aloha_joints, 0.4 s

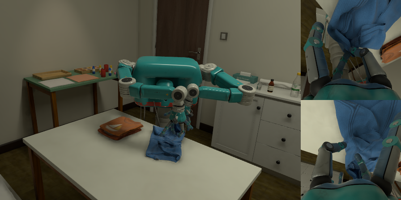R joints 87 11 -66 68 79 -93 -139, 482 43 89, 2 0 -100, -86 -51 -2, 30, tips 0 -22 123, 96 0 109, 0 22 123, -97 0 108. L joints 70 45 -68 129 -99 74 69, 308 61 73, -6 -33 -94, 89 -44 9, 0, tips 0 4 123, 76 0 121, 0 -8 121, -85 0 118. Torso joints 372. Base. Camera 1594 -90 655, -94 -1 -33, -2 100 3
[1.230, 0.790, -1.184, 2.258, -1.734, 1.289, 1.206, 0.00, 0.000, 0.004, 0.123, 0.076, 0.000, 0.121, 0.000, -0.008, 0.121, -0.085, 0.000, 0.118, 1.523, 0.196, -1.160, 1.179, 1.381, -1.626, -2.426, 0.24, 0.000, -0.022, 0.123, 0.096, 0.000, 0.109, 0.000, 0.022, 0.123, -0.097, 0.000, 0.108, 0.372, 0.000, 0.000, 0.000]

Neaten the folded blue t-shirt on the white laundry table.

[1.232, 0.791, -1.183, 2.259, -1.732, 1.290, 1.207, 0.00, 0.000, -0.018, 0.106, 0.075, 0.000, 0.122, 0.000, 0.019, 0.100, -0.086, 0.000, 0.117, 1.523, 0.266, -1.157, 1.289, 1.412, -1.644, -2.197, 0.24, 0.000, -0.022, 0.123, 0.096, 0.000, 0.109, 0.000, 0.022, 0.123, -0.097, 0.000, 0.108, 0.372, 0.000, 0.000, 0.000]
